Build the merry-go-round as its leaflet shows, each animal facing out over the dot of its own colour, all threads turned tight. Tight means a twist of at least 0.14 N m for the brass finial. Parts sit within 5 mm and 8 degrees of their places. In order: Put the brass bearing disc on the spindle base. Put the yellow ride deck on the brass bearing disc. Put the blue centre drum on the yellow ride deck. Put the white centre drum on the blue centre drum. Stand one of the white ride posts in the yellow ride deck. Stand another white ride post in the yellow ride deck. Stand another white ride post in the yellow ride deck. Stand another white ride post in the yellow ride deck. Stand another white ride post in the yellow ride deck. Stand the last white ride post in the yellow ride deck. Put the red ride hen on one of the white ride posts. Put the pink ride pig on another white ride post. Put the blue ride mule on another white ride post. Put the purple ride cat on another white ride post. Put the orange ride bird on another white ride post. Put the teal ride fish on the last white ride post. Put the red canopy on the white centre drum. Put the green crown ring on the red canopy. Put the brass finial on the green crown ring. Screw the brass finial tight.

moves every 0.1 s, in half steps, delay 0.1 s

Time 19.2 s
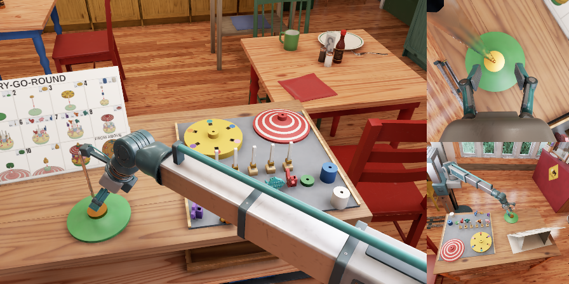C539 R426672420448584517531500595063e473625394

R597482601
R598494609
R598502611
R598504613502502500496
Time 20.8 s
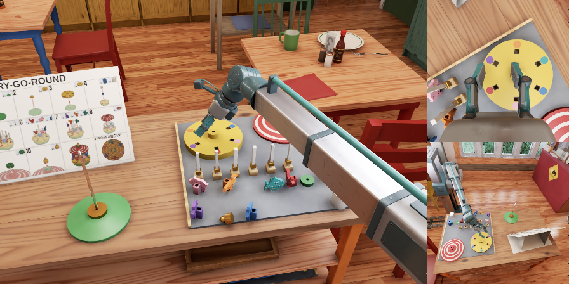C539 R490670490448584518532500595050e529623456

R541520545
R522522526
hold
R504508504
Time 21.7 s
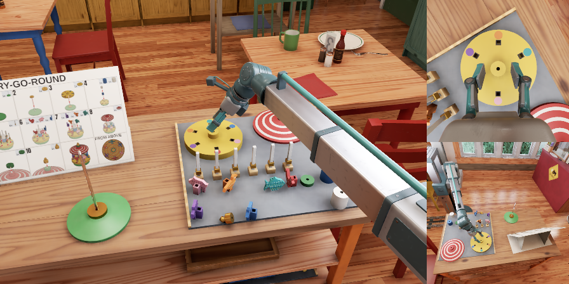C539 R497673498448584518532500595050e536625465

R500540500
R500546500
R500540500
R500532498
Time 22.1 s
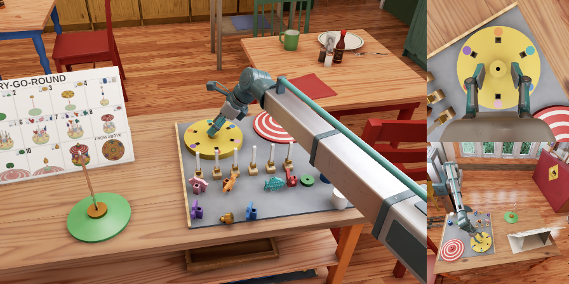C539 R497678498448584518533500595050e536630465

R500520500
hold
hold
R502500500500500498475
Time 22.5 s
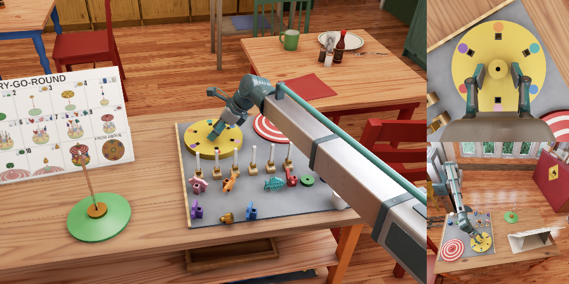C539 R497683498448584518533500595050e536634465

hold
hold
hold
hold
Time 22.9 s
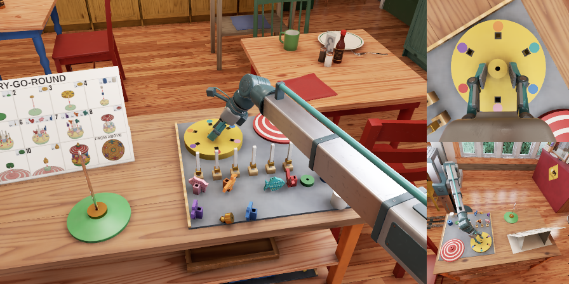C539 R497683498449584518533500595037e536633465

hold
hold
hold
R498480500
R496456498
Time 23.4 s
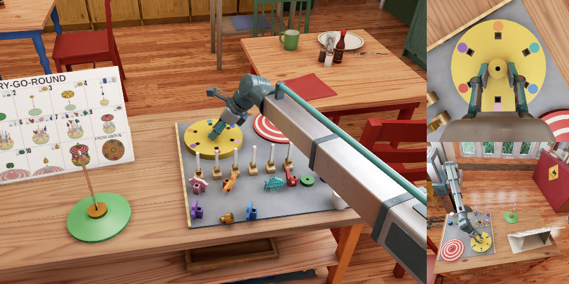C539 R497683498449584518533500595035e536633465

R489422489
R480398476
R461392457500500502500
R440396438
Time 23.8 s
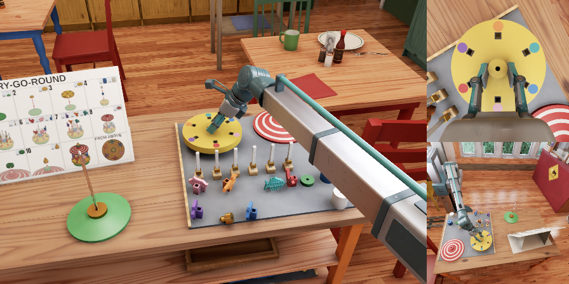C539 R496673497449584518533500595035e535625464

R424410420
R416420412
R412426409
R412428407
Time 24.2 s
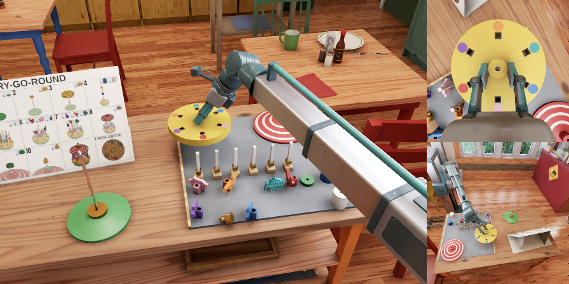C539 R485658485449584518533500595035e526611453

R412426409
R412428407
R412426407500498500500
R412428407
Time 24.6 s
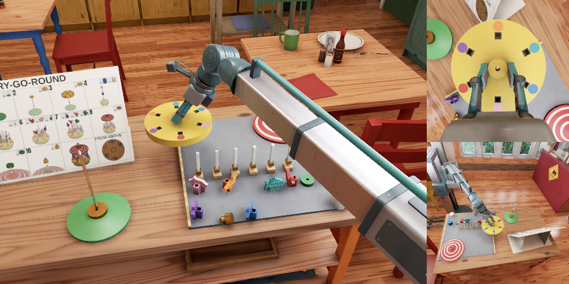C539 R470646471449584518533500595035e513601440

R412428407
R412428407
R410428407
R410428407
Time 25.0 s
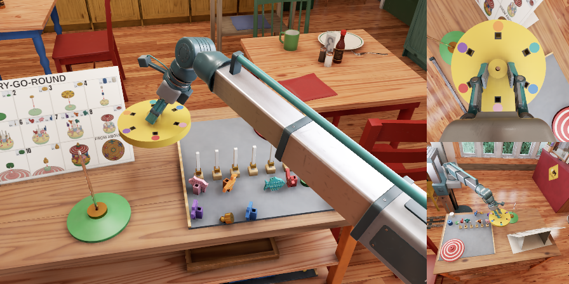C539 R456634456449584517532500595035e501591427

R410428407
R412428407
R412428409500498502500
R412428407
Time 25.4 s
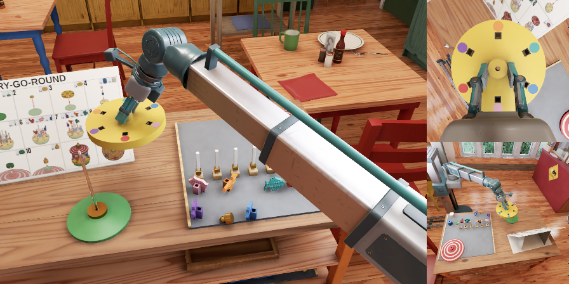C539 R441623441449584517532500595035e487581414

R410438407
R412454407
R427498423
R446540444
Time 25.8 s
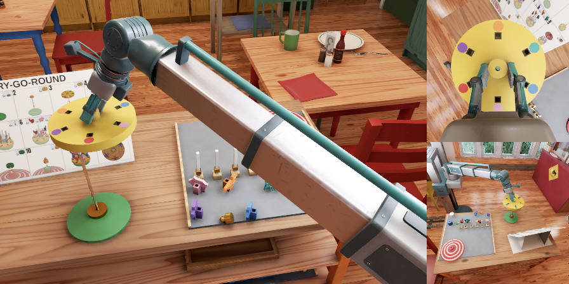C539 R426613426449584517531500595035e474572401

R470560470
R487556485
R498532496
hold
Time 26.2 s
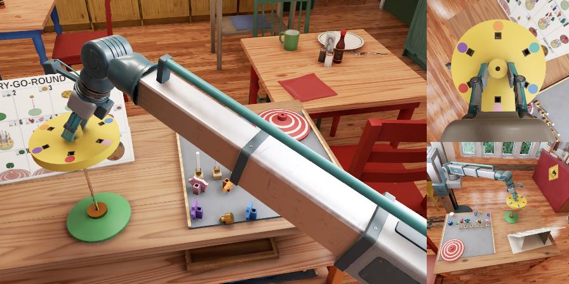C539 R419620419448584517531500595035e468578395

hold
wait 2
R500500500
R500506498
R500510498
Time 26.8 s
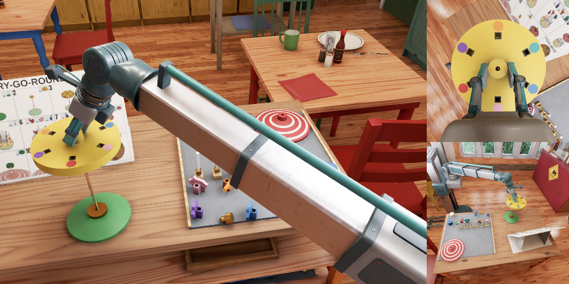C539 R419622418448584517531500595035e469580395

R500512496
R500512498
R500512498
R500512498
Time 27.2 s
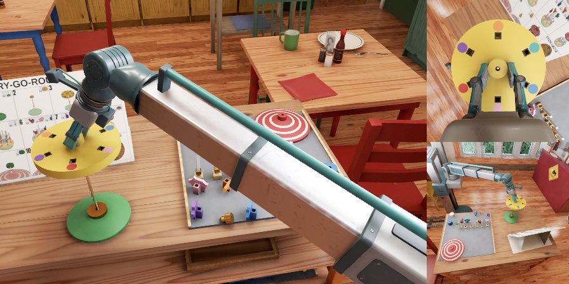C539 R419624418448584517531500595035e468582394

R502512498
R502514498
R502514500
R500514500
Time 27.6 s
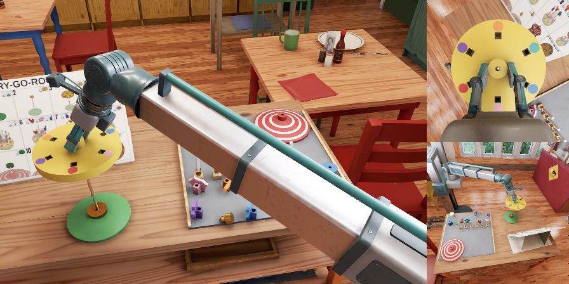C539 R419626418448584517531500595035e469584394

R500514500
R500514500
R500514500
R502512500
